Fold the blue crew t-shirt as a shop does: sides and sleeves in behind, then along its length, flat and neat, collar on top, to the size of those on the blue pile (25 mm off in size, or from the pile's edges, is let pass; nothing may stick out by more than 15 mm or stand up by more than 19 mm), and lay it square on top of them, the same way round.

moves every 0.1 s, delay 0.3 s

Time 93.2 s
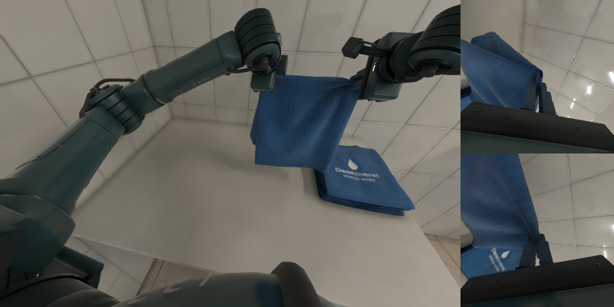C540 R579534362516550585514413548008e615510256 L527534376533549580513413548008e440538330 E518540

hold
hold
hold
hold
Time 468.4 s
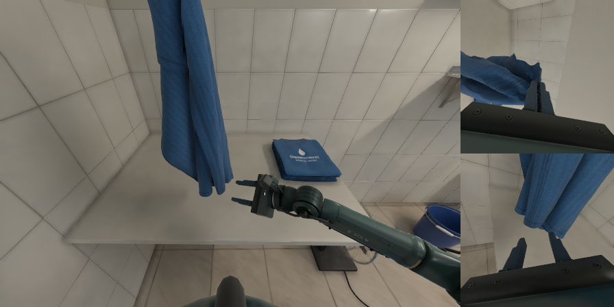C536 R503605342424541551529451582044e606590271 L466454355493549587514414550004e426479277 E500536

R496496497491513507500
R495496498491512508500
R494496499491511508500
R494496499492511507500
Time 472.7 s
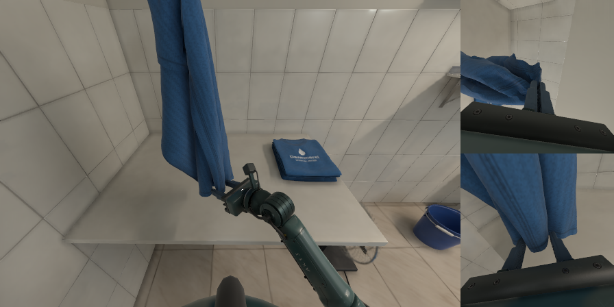C536 R490604345436540565571500570047e566616257 L466454355493549587514414550004e426479277 E500536

R500500500500499500490
hold
R500500500500500500500
hold
hold
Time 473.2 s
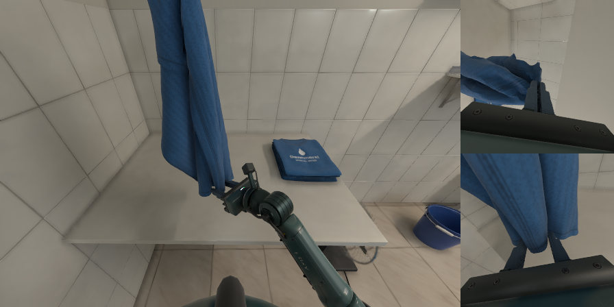C536 R490604345435540565571500571037e566616257 L466454355493549587514414550004e426479277 E500536

R500500500500500500490
hold
hold
hold
R500500500500500500490
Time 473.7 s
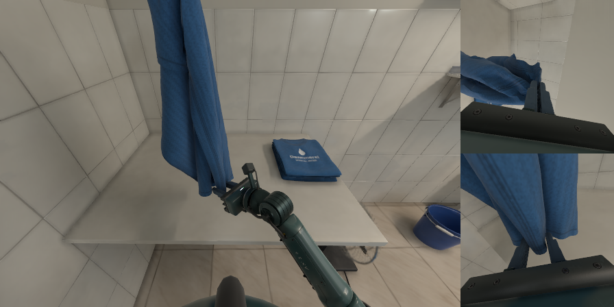C536 R490604345435540565571500571027e566616257 L466454355493549587514414550004e426479277 E500536

hold
hold
hold
R500500500500500500491
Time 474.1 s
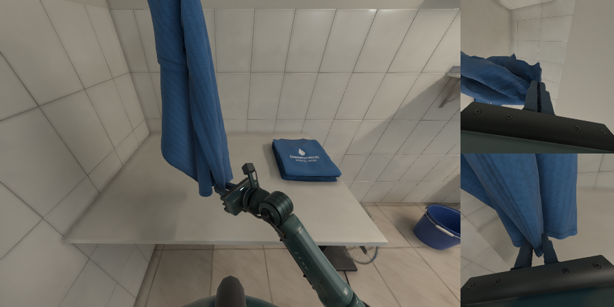C536 R490604346435540565571500571017e566616257 L466454355493549587514414550004e426479277 E500536

R500500500500500500491
hold
R500500500500500500495
hold
hold
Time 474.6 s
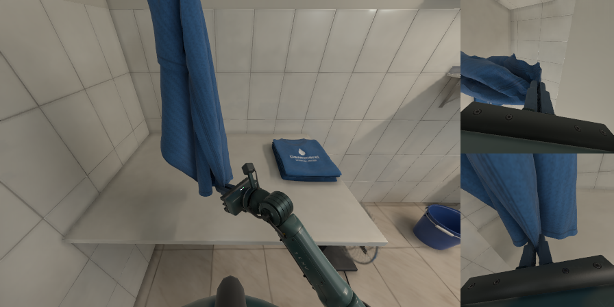C536 R490604346435540565571500571007e566616257 L466454355493549587514414550004e426479277 E500536

hold
hold
hold
hold
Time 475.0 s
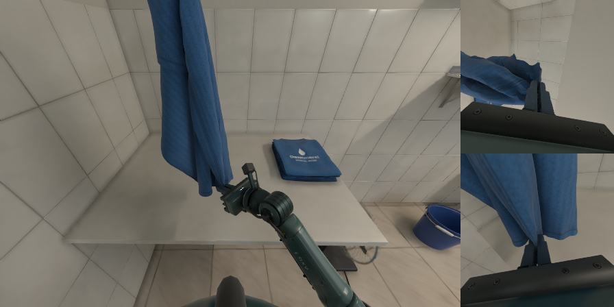C536 R490604346435540565571500571004e566616257 L466454355493549587514414550004e426479277 E500536

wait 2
B497500500
B488500500
R500499499 B473500500
B459500500
B449499500
B443499500
B442500500
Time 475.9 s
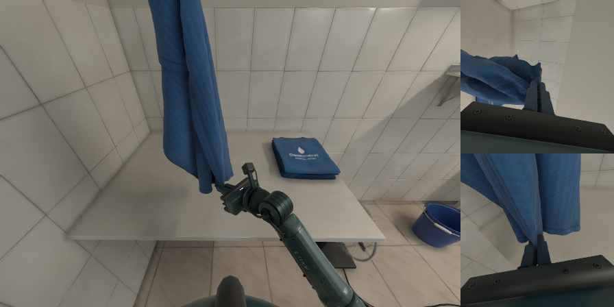C537 R490604345435541565571500571004e566616254 L466454355493550586514415550004e426479273 E500536

B445500501
B453499501
B465499500
B479500500
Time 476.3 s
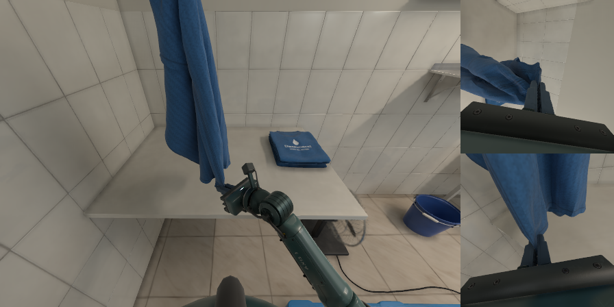C536 R490604346435540565571500571004e566616255 L466454355493549587514414550004e426479274 E500536

hold
hold
hold
hold
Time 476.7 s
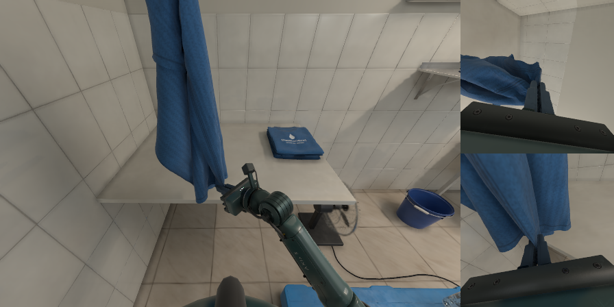C536 R490604346435540565571500571004e566616258 L466454355493549587514414550004e426479277 E500536

hold
hold
hold
hold
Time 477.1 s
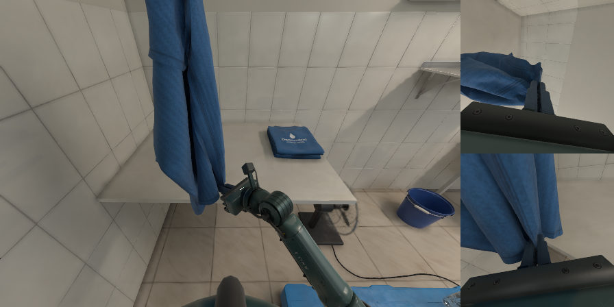C536 R490604346435540565571500571004e566616257 L466454355493549587514414550004e426479277 E500536

hold
hold
hold
hold
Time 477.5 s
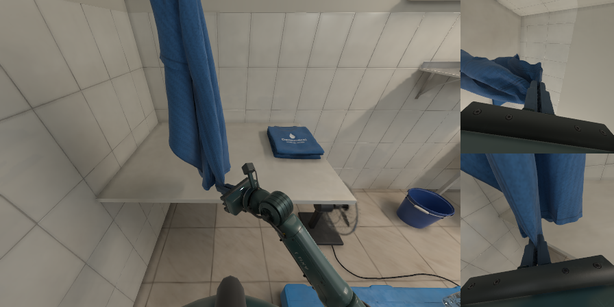C536 R490604346435540565571500571004e566616257 L466454355493549587514414550004e426479277 E500536

R503499501500500499500 L498500500
R507498502501499498500 L496501501
R509497503 L495502502499499500500
R509497503501499498500 L494502502
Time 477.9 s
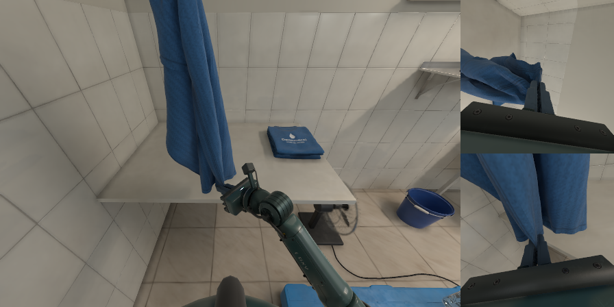C536 R490604346435540565571500571004e567616258 L466454355493549587514414550004e426479277 E500536

R509496502 L494501502
R510496503501499498500 L493501502500499500500
R510496503501499497500 L493502501499499500500
R511496503501499497500 L493503501499499500500
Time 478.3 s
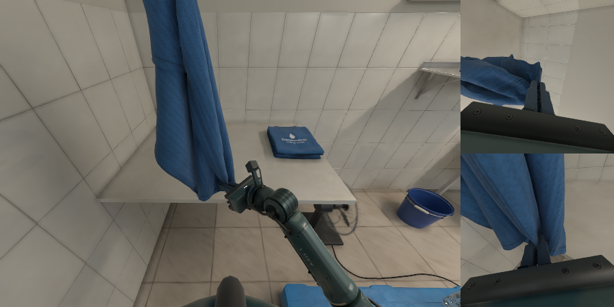C536 R494603347436541565570497572004e570615259 L463455356492550586513415551004e424480277 E500536

R512495503501499497500 L492503502499499500500
R512494504501499497500 L492504502499499500500
R512494504502499497500 L492504502499499500500
R512494503502499496500 L491504502499499500500
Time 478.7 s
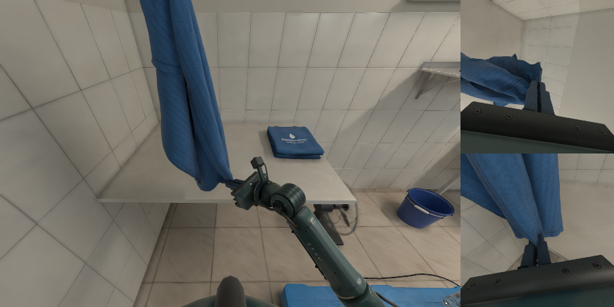C536 R498601348436543564568493573004e575613262 L460456357491552585513416552004e423480277 E500536

R513493503502499496500 L490505502498499500500
R513492503502499496500 L490506502498498500500
R514492503501499496500 L490506502498498500500
R514492503501499496500 L490506501
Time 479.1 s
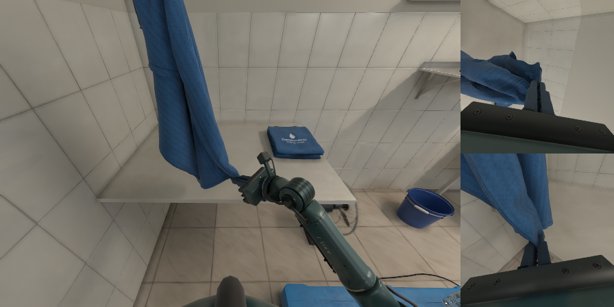C536 R504598350438545564567488573004e579610264 L456458357489553584513417554004e421481278 E500536

R514491503502499496500 L489506501498499500500
R513490503502499496500 L488507501498498500500
R514490503502498495500 L489507502498498500500
R514490503502498495500 L489507502498499500500
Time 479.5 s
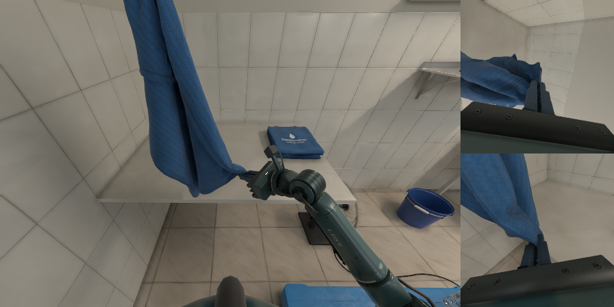C536 R510594351440547564565482574004e584607267 L452461358488556582512419557004e418483278 E500536

R514490503502499496500 L488507502498499500500
R514489503502499495500 L488508501498499501500
R515488503502499494500 L488509501497498501500
R515487503502499494500 L487510502497498500500
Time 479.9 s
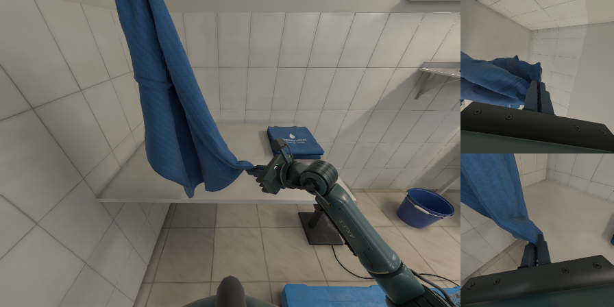C536 R516590352441549564562476575004e589604269 L447464359486558580511421560004e415484278 E500536

R515487503503499494500 L487511502497498500500
R515486503503500493500 L486512502497499500500
R515484503503500492500 L486513502497499500500
R516484503502500491500 L486514502497498500500
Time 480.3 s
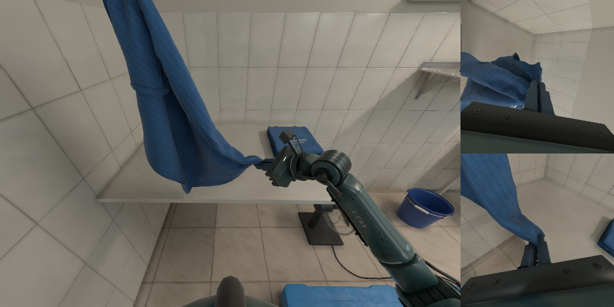C536 R523584354445552565558468575004e594599272 L441468360483562577510423563004e412486279 E500536

R516483503502501491500 L486515502497498501500
R515483503503501491500 L486515502497499501500
R515482502503501490500 L485516502497499500500
R515482502502501490500 L485516502497498500500
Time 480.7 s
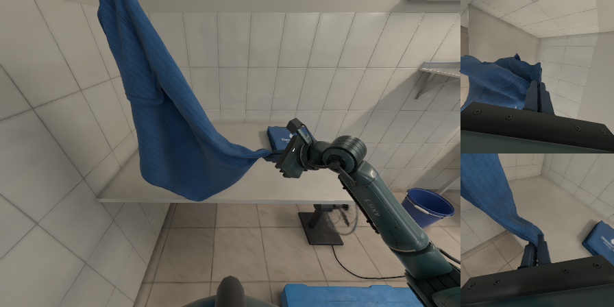C536 R530577355451556567554459573004e598592277 L435474361481565574509426567004e407489279 E500536

R514481503502501490500 L486516502496498500500
R514481503502501490500e501484513 L487516502496499501500
R513481502501501490500 L487516502497499501500
R512481502501502490500 L487516501497498500500
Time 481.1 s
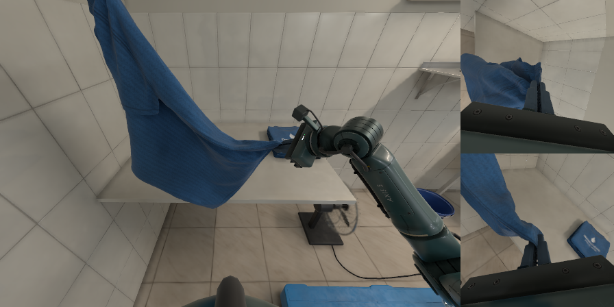C536 R536569356461560570548449571004e601585282 L429481362479568570508430571004e403492279 E500536

R511481502502502490500 L488515501497498500500
R511481502501501490500 L489515501497499501500
R510481502501501491500 L489514501497499501500
R509481502500501491500 L489513501497499500500
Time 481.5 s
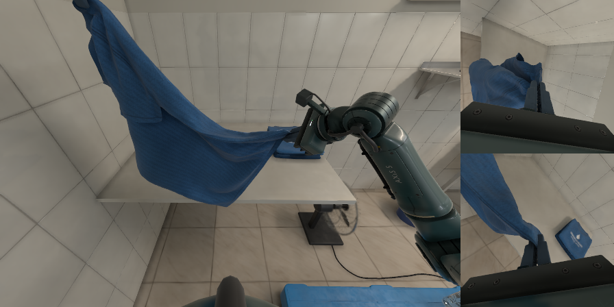C536 R542561357472564572541440569004e602577287 L423489363477571566507433574004e399495279 E500536

R508481502500501491500 L490513501497499500500
R507481501500500491500e502476509 L490513501497499500500
R507481501500500492500e504473507 L491513501497499500500
R507481501500501492500e506471505 L492512500498499500500
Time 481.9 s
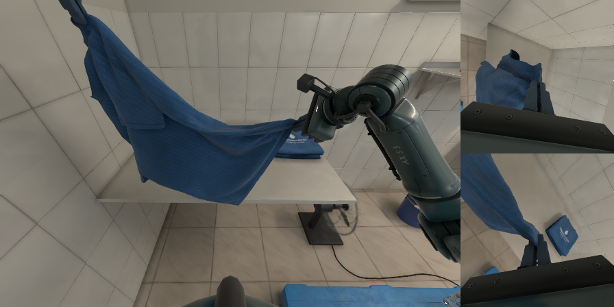C536 R546552358482566573534435568004e601569292 L418495363476574563507437577004e396498279 E500536

R507481501500501492500e505470504 L492512500498499501500
R507481501500501492500e504470503 L492512500497499501500
R506482501500501492500e502472503 L492511501497499500500
R506482502500501492500e502473502 L492511501498499500500
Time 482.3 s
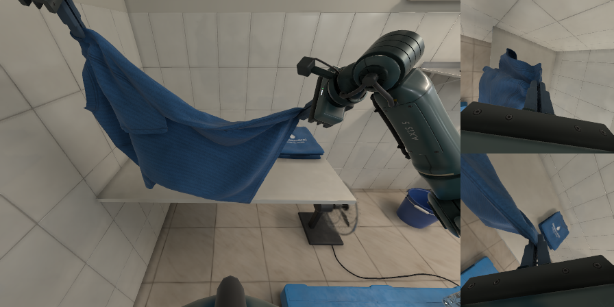C536 R549544359491568573526431568004e603556295 L414501364474576560506440580004e394501279 E500536

R505481501499501493500e502472501 L493511500498499500500
R505481501499501493500e500472500 L494510500498499500500
R504483501499501493500e500474499 L494510500498499500500e497502498
R504483501499500493500e499476499 L494510500498499501500
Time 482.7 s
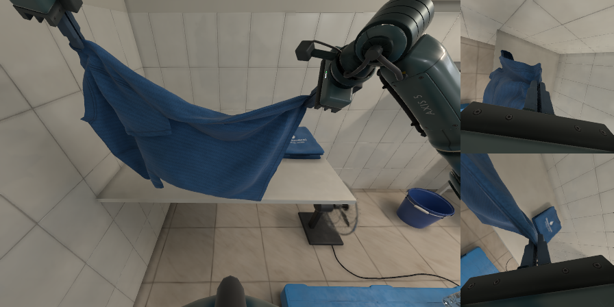C536 R552536359501569572519429568004e604544296 L411506364473578556505443582004e392503279 E500536

R503483500500500494500e500475497 L495508500
R503484500500501494500e499476497 L495509500498499500500
R503485501499501494500e498477497 L495508500
R503486501499501494500e497479497 L495508500498499500500
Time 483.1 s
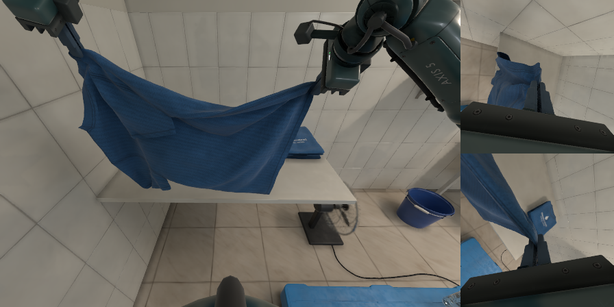C536 R554528360509570571512429569004e604532295 L408510364472579554505445583004e391504279 E500536

R502486500499501495500e496480497 L496508500
R502486500499500495500e495483498 L496507500
R502487500499500495500e495486499 L496506500499500500500
R501489500500501496500e496488499 L497505500
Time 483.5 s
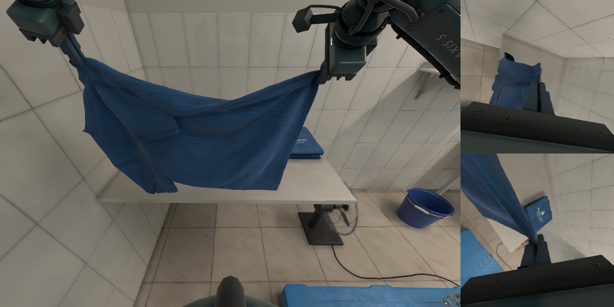C536 R555522360516570570508429570004e603523294 L406514364471581551504447585004e390505279 E500536

R501494500e498493499 L499503500499499500500
Re499497499
hold
hold
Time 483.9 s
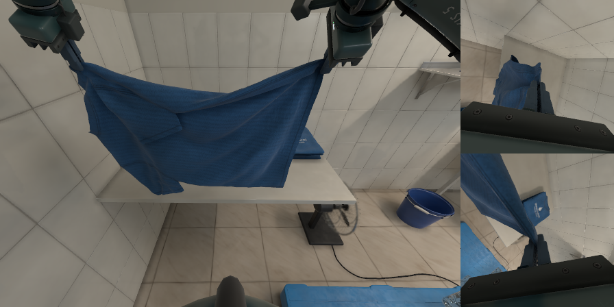C536 R556517360521569569504429570004e601518294 L405517364471581551504448585004e389506278 E500536

hold
hold
hold
hold
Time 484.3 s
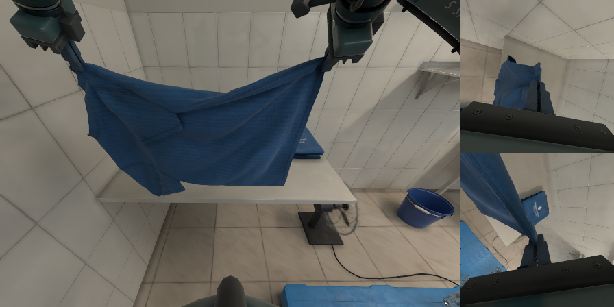C536 R556517360521569569504429570004e601518293 L405516364471582550503449586004e389506279 E500536

hold
L499500500
hold
hold
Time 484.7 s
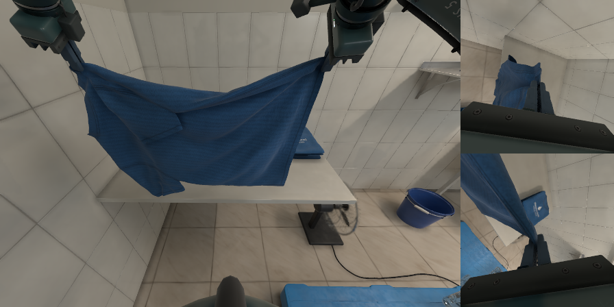C536 R556517360521569569504429570004e601518293 L405516364471581550503448586004e389506279 E500536

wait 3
R501501500499499500500 L500502500
R502503500498499500500e502496497 L499504500499501500500
R503505500497500500500e504496495 L498505500
R504506499497500500500e504497496 L497506500499500500500
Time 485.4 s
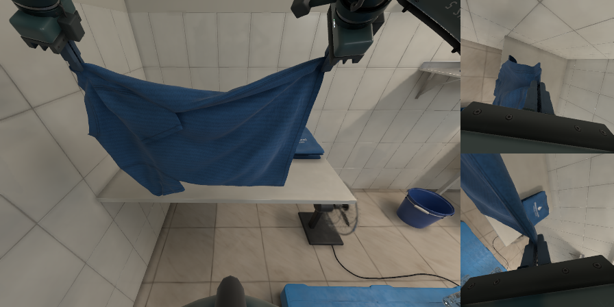C536 R556517360521569569504429570004e601518293 L405517364471581550503448586004e389506279 E500536

R504508499497499500500e505501497 L497507500498500500500
R505508499497499501500 L497508500
R505509499496499501500 L496509500499500500500
R505508499496499501500 L496508500499500499500
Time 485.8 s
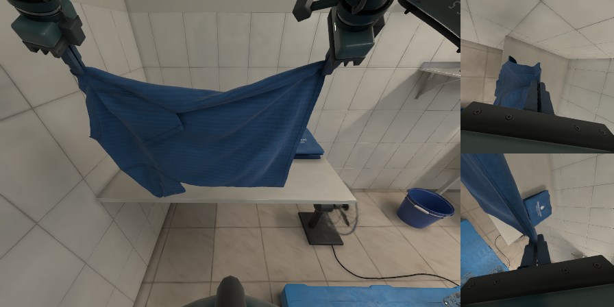C536 R558519360520572566504432573004e603517292 L404519365471582549504450586004e388508279 E500536

R505508499497499500500 L497507500498500499500
R504507499497499500500 L497507500
R504506499 L498506500499501500500
R503504500498500500500 L498504500
